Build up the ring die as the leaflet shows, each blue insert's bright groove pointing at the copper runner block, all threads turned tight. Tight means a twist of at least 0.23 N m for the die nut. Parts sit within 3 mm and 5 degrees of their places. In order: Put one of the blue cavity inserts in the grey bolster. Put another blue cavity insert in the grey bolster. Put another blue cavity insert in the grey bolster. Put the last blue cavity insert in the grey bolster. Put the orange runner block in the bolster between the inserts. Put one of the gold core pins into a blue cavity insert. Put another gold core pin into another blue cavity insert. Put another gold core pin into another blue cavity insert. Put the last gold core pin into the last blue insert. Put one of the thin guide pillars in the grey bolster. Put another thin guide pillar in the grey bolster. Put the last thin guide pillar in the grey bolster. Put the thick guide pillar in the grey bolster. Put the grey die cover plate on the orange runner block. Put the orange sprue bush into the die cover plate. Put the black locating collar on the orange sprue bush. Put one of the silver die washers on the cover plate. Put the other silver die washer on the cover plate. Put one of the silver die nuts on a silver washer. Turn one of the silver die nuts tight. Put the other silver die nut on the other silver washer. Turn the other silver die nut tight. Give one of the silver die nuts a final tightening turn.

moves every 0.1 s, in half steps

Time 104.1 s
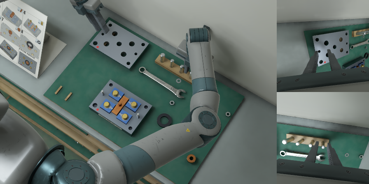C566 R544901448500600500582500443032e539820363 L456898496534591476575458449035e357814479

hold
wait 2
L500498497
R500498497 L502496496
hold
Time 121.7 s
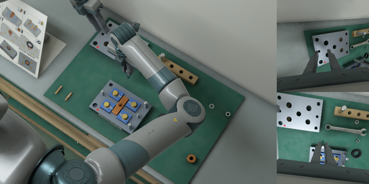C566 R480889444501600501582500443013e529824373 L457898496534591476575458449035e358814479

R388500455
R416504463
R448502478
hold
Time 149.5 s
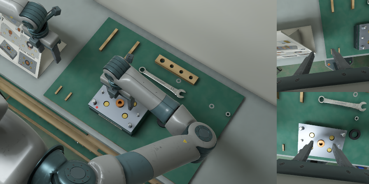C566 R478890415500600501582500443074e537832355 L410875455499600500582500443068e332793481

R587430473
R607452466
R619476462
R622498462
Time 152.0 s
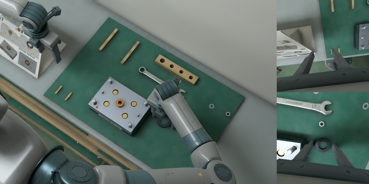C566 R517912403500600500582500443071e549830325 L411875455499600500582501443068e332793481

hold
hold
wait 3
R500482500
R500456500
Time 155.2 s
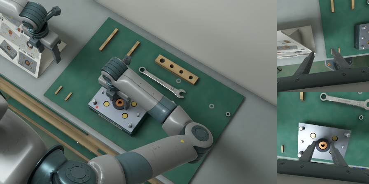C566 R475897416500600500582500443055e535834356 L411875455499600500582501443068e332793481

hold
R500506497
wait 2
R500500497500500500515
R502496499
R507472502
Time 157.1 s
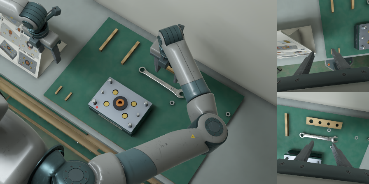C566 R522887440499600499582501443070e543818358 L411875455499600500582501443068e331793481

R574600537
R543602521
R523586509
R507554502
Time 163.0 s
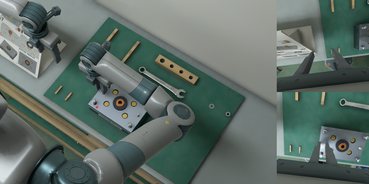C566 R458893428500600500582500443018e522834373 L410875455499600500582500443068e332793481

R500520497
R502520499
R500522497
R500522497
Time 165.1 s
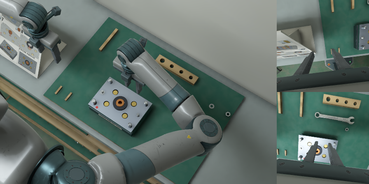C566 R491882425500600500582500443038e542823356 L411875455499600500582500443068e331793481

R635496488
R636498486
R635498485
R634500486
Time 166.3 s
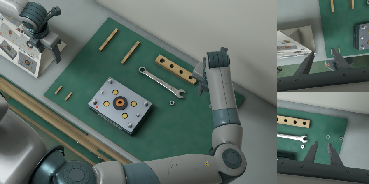C566 R558891419499600500582501443038e554815334 L411875455499600500582501443068e331793481

R543594493
R520578496
R506548498
hold
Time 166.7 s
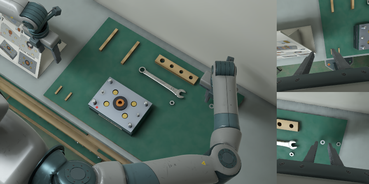C566 R563905418499600500582500443038e551820335 L411875455499600500582501443068e331793481

R499506498
hold
hold
hold
R497512500
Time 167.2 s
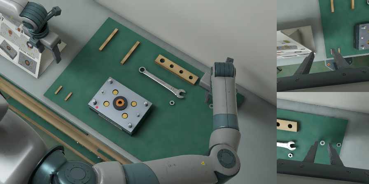C566 R564906418500600500582500443038e551821335 L411875455499600500582501443068e331793481

R497526500
R497534500
R497530500
R499520498e495504509
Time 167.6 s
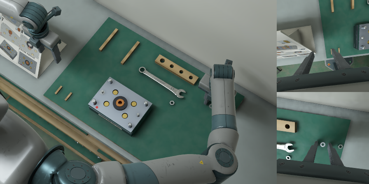C566 R563911418500600500582500443038e549823336 L411875455499600500582501443068e331793481

hold
hold
hold
hold
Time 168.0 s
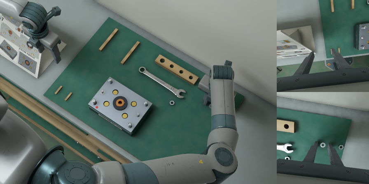C566 R563912418500600500582500443038e550823336 L411874455499600500582501443068e332793481

R499502498500500500497
hold
R499502498500500500497
hold
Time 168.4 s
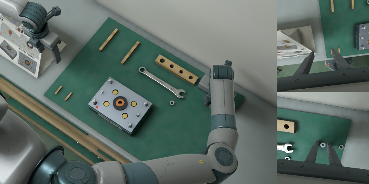C566 R563912418500600500582500443032e550823336 L411875455499600500582501443068e332793481

R499502498500500500497
hold
R500502497500500500497
hold
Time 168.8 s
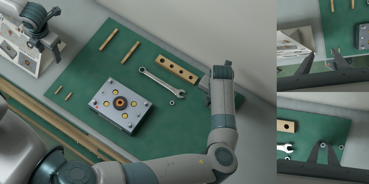C566 R563912418500600500582500443026e550823336 L411875455499600500582501443068e332793481

R500502497500500500497
hold
R499502498500500500497
hold
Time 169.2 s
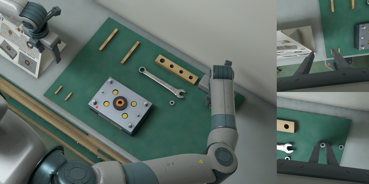C566 R563912418500600500582500443020e550823336 L411875455499600500582501443068e332793481

R499502498500500500497
hold
R499502498500500500497
hold
R497488497
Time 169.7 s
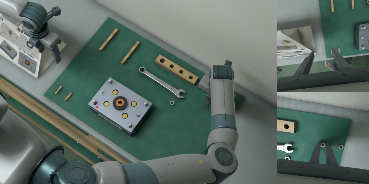C566 R563912418500600500582500443018e550823336 L411875455499600500582501443068e332793481

R495460497500500500496
R479426494500500500508
R454400488 L497498497
R422402481
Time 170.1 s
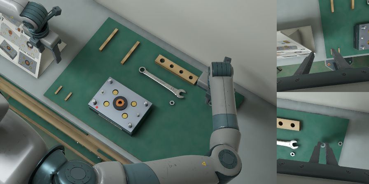C566 R560903418500600501582500443018e552819333 L411875455499600500582501443068e331793481

R397416476
R380438474
R369458470e502498493
R361476469e497508503
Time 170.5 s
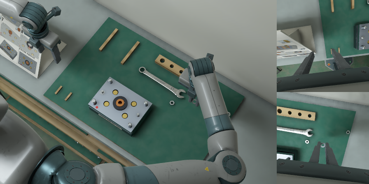C566 R542891414501600501582500443018e554817329 L411875455499600500582501443068e331793481

R358488469e492516509
R357496467
R357500467
R358502469
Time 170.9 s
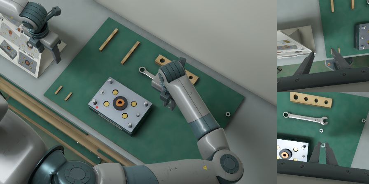C566 R518890409501600501582500443018e552820331 L411875455499600500582501443068e331793481

R360504468
R373508472
R397516476
R432516483
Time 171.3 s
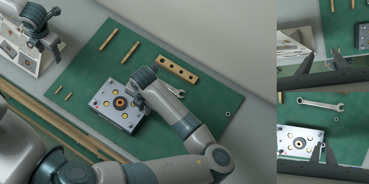C566 R497891405501600500582500443018e547827337 L410875455499600500582501443068e332793481

R463510489
hold
hold
hold
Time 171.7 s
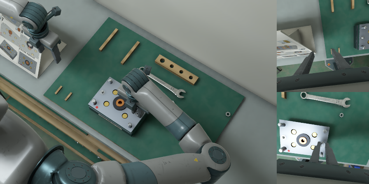C566 R492893404500600500582500443018e546829338 L411875455499600500582501443068e332793481

hold
R499506498500500500490
R500514497
R500520497
R500520497
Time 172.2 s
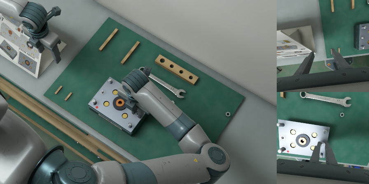C566 R492895404500600500582500443017e545830338 L410875455499600500582501443068e331793481

R500522497
R499522498
R499518498
hold
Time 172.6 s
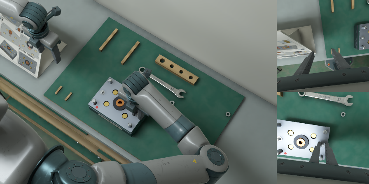C566 R492898404500600500582500443017e545832337 L411875455499600500582501443068e331793481

hold
hold
R500500497500500500518
R500494497
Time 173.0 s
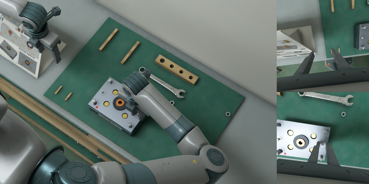C566 R492898404500600500582500443035e545832337 L410875455499600500582501443068e331793481

R506472498e510482502
R518448500500498500500e518464503
R549426503500492500500
R579424505500486500500
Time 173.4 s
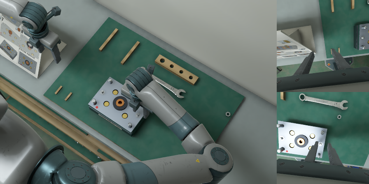C566 R497890404500600500584500445035e547827337 L410875455499600500582501443068e331793481

R608436505500482500500
R624454507500478500500
R632472506500474500500
R636482508500472500500
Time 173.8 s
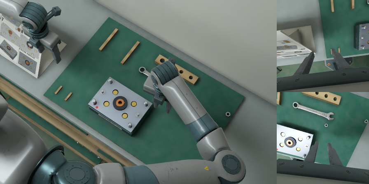C566 R515883405500600500589500455035e554817329 L411875455499600500582501443068e331793481

R636490508502472499500
R636494508502472499500
R636498508502470499500
R637500509502470499500
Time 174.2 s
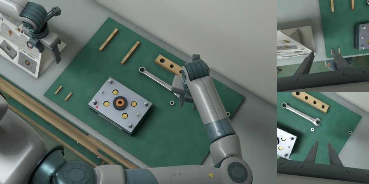C566 R538882407499600500596501471035e557811323 L411875455499600500582501443068e331793481

R636506508502470499500
R636516508502472499500
R630530507502472499500e501492517
R623546508500474497500
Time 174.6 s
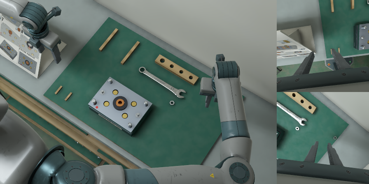C566 R564886408498600500599502489035e557809323 L411875455499600500582501443068e331793481

R604570507500476497500
R583590504500480497500
R552592501
R528578500
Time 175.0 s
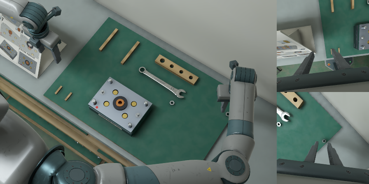C566 R577900409499600500600501500035e555813328 L411875455499600500582501443068e331793481

R508550501
hold
hold
hold
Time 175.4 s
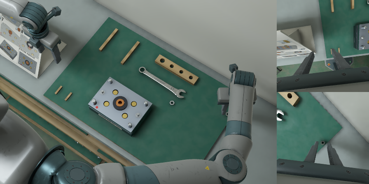C566 R578904409500600500600500500035e554816329 L411875455499600500582501443068e331793481

hold
hold
hold
R499514498
R497530500500502500500
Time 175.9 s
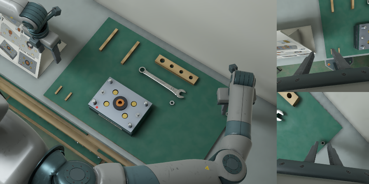C566 R578905409500600500600500500035e554816329 L411875455499600500582501443068e331793481

R497540500
R497536500
R500524500
hold
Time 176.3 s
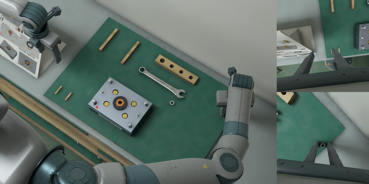C566 R578912409499600500600501499035e552819331 L411875455499600500582501443068e331793481

hold
hold
R499498498500500500473
hold
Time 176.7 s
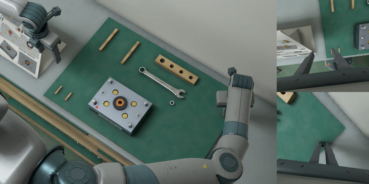C566 R578912409499600500600501499016e552820331 L411875455499600500582501443068e331793481

hold
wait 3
R497494497
R495474497500498500500
R487446497500492500500
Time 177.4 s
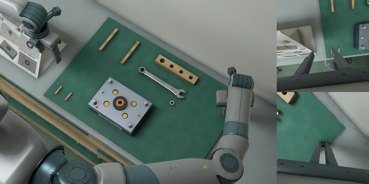C566 R578911409500600500600500499016e552819331 L411875455499600500582501443068e331793481

R469418497500472500500e519460482
R447404495500452500500e521454475
R420410493500432500500e518458472
R399426490498420501500e513468479
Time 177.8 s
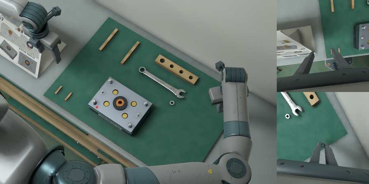C566 R569895409501600501596499528016e556812326 L411875455499600500582501443068e331793481

R383448490500410503500e509480485
R375464489500404503500e505488496
R373480487498400501500e501494504
R373488487498400501500
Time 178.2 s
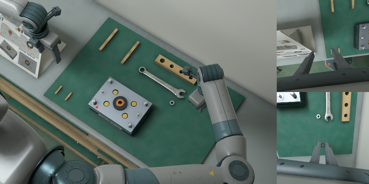C566 R548890407501600500567499574016e557809323 L411875455499600500582501443068e331793481

R373494487498398501500
R372496489500398503500
R372500489500400503500
R372500489498402501500
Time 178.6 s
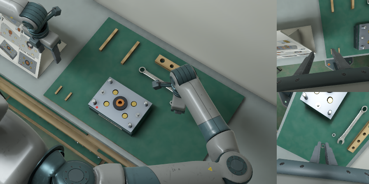C566 R530889406500600500521500598016e557810326 L411875455499600500582501443068e331793481

R369500488498406501500
R369500488498410501500
R369502488498418501500e481512562
R373506488501430502500e476514566
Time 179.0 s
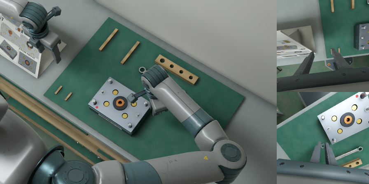C566 R505890405500600500463500593016e554812335 L411875455499600500582501443068e332793481

R395512488501454502500e476518556
R420516491e477524542
R454512494498492501500
hold
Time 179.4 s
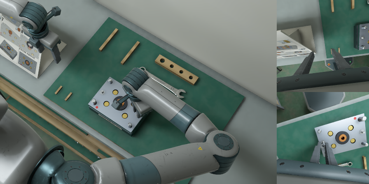C566 R493892404500600500449500586016e551815343 L410875455499600500582501443068e332793481

hold
hold
R499504498
R496508498
R496514498
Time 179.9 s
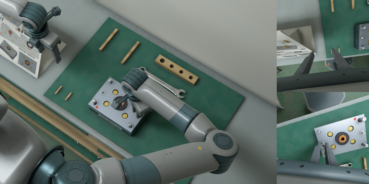C566 R492893404500600499449501586016e550816343 L411875455499600500582501443068e331793481

R497514500
R499516498
R499516498
hold
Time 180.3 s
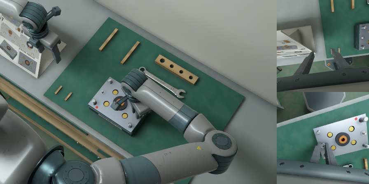C566 R492895404500600499449500586016e550817343 L410875455499600500582501443068e331793481

hold
hold
R500504497
R500498497
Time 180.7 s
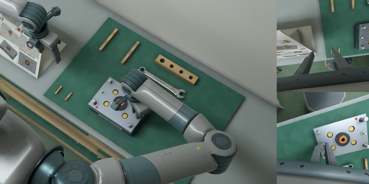C566 R492895404500600499449501586016e550817344 L410875455499600500582501443068e332793481

R501496494
R501494494
hold
R500494497
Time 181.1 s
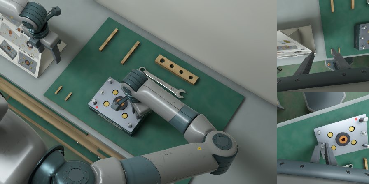C566 R492895404500600499449500586016e550817343 L411875455499600500582501443068e331793481

hold
hold
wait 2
R499500498
R499504498
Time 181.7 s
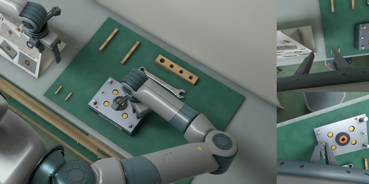C566 R492895404500600499449500586016e550817343 L410875455499600500582501443068e331793481

R499508498
R499510498
R500510497
hold
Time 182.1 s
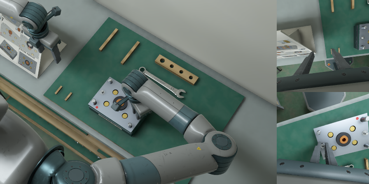C566 R492897404500600499449501586016e550818343 L411875455499600500582501443068e331793481

R497502497
hold
hold
R497500497501548502500
R496500498501596502500
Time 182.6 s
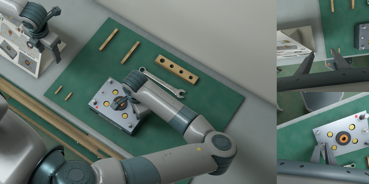C566 R492897404500600499454501589016e549818343 L411875455499600500582501443068e331793481

R496500498500634500500
R497500500500646500500
R497500500500650500500
R497500500500650500500
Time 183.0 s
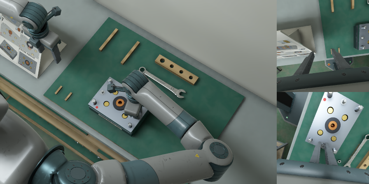C566 R492897404500600500542500591016e547826340 L411875455499600500582501443068e331793481

R497500497500650500500
R497500497500650500500
R497500497500650500500
R497500497500652500500
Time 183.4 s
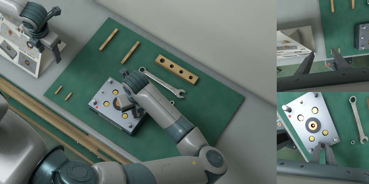C566 R492897404500600500596500527016e544834337 L411875455499600500582501443068e331793481

R497500497500652500500e473546486
R497500497500650500500
R497500497500650500500
R497500497500650500500
